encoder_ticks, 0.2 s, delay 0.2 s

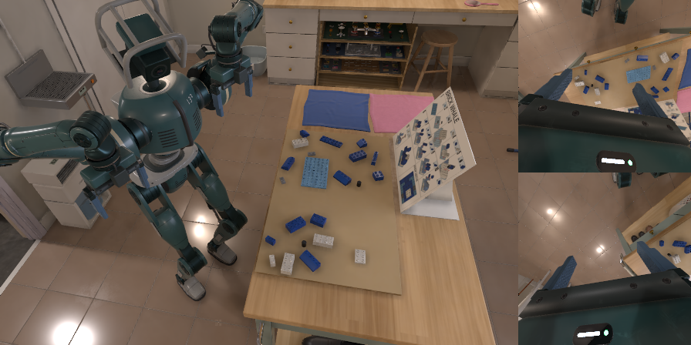R joints -5 127 34 101 -47 104 -150, 339 -340 378, 0 0 -100, 0 100 0, 110. L joints 153 16 -111 81 -31 102 -120, 350 49 443, 0 0 -100, 0 100 0, 110. Torso joints 392. Base. Camera 968 -531 1008, -48 51 -71, 76 64 -5
1990,3488,2435,3202,1509,3236,343,110,3787,2227,789,2967,1690,3204,679,110,392,0,0,2048

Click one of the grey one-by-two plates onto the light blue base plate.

1991,3488,2435,3203,1509,3236,343,110,3705,2323,822,3007,1606,3199,700,110,392,0,0,2048
